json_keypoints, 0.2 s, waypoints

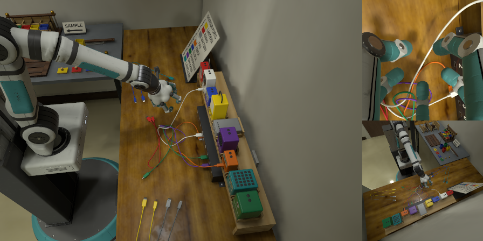R 559 131 125, 42 31 -85, 51 -86 -6, 51, tips 0 -34 147, 32 -11 147, 20 27 147, -20 27 146, -32 -11 146. Base. Camera 507 -609 906, 9 62 -78, 99 -13 1
{"arm": {"points": [508.4, 93.2, 227.2, 540.7, 161.1, 127.1, 577.0, 99.9, 122.7], "thumb": [0.0, -33.6, 146.5], "index": [32.2, -10.7, 146.6], "middle": [19.8, 27.2, 146.6], "ring": [-19.8, 27.2, 146.4], "little": [-32.2, -10.7, 146.5]}, "base": [0.0, 0.0, 0.000]}

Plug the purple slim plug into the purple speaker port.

{"arm": {"points": [514.9, 85.0, 228.1, 528.4, 139.8, 116.4, 577.4, 88.4, 119.7], "thumb": [0.0, -33.1, 146.5], "index": [32.3, -10.8, 146.5], "middle": [19.4, 26.7, 146.6], "ring": [-19.4, 26.5, 146.4], "little": [-32.3, -10.8, 146.4]}, "base": [-0.1, 0.0, 0.000]}
